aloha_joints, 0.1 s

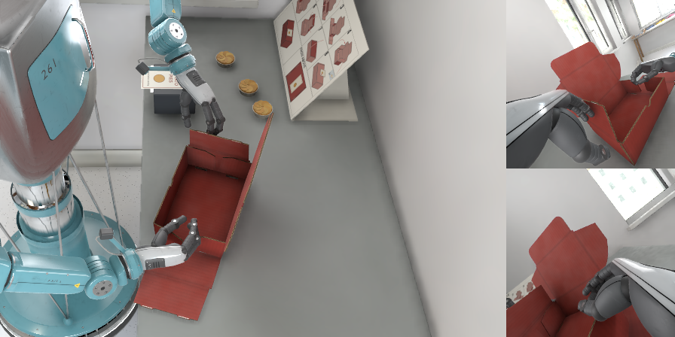R joints 5 28 -42 71 7 34 98, 407 -98 860, 22 97 -10, 97 -21 10, 6, tips 16 33 124, 21 58 125, 5 51 122. L joints 42 60 -87 123 -10 -32 84, 369 138 909, 15 -32 -94, -87 41 -28, 59, tips 15 -9 124, 21 -83 126, 4 -84 125. Torso joints 406. Base. Camera 567 -756 1956, -4 61 -79, 97 20 11
[0.731, 1.054, -1.515, 2.145, -0.171, -0.566, 1.472, 0.62, 0.015, -0.009, 0.124, 0.021, -0.083, 0.126, 0.004, -0.084, 0.125, 0.089, 0.482, -0.730, 1.245, 0.115, 0.598, 1.708, 0.07, 0.016, 0.033, 0.124, 0.021, 0.058, 0.125, 0.005, 0.051, 0.122, 0.406, 0.000, 0.000, 0.000]

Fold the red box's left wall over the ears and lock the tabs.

[0.862, 1.041, -1.631, 2.105, -0.120, -0.476, 1.347, 0.62, 0.015, -0.010, 0.124, 0.021, -0.084, 0.125, 0.004, -0.084, 0.125, 0.111, 0.474, -0.747, 1.197, 0.114, 0.616, 1.729, 0.11, 0.015, 0.032, 0.124, 0.021, 0.058, 0.125, 0.004, 0.058, 0.125, 0.407, 0.000, 0.000, 0.000]
